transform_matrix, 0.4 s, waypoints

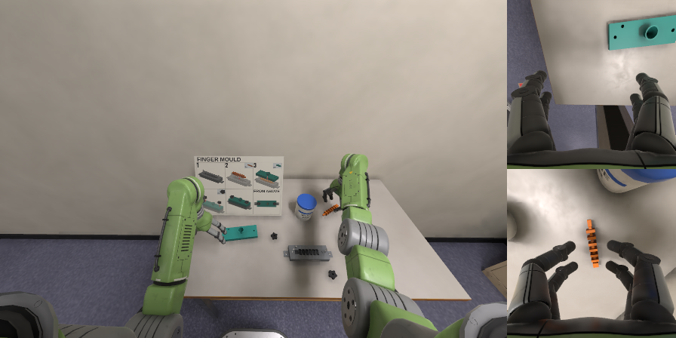R 620 -379 74, 0 0 -100, 90 44 0, 46, tips 18 -31 147, 18 31 147, -18 31 147, -18 -31 147. L 415 191 139, 0 0 -100, 0 -100 0, 126, tips 18 74 147, 18 -74 147, -18 -74 147, -18 74 147. Base. Camera 115 0 747, 74 1 -67, 2 -100 0
right matrix: -0.440 0.898 0.005 0.620 0.898 0.440 -0.001 -0.379 -0.003 0.004 -1.000 0.074; gripper: 0.046; thumb: 0.018 -0.031 0.147; index: 0.018 0.031 0.147; middle: -0.018 0.031 0.147; ring: -0.018 -0.031 0.147
left matrix: 1.000 0.000 0.001 0.415 0.000 -1.000 0.000 0.191 0.001 0.000 -1.000 0.139; gripper: 0.126; thumb: 0.018 0.074 0.147; index: 0.018 -0.074 0.147; middle: -0.018 -0.074 0.147; ring: -0.018 0.074 0.147
base: 0.000 0.000 0.000

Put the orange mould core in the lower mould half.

right matrix: -0.543 0.839 0.001 0.623 0.839 0.543 0.001 -0.380 0.001 0.001 -1.000 0.040; gripper: 0.031; thumb: 0.018 -0.022 0.147; index: 0.018 0.023 0.147; middle: -0.018 0.023 0.147; ring: -0.018 -0.023 0.147
left matrix: 1.000 0.000 -0.001 0.418 0.000 -1.000 0.001 0.191 -0.001 -0.001 -1.000 0.137
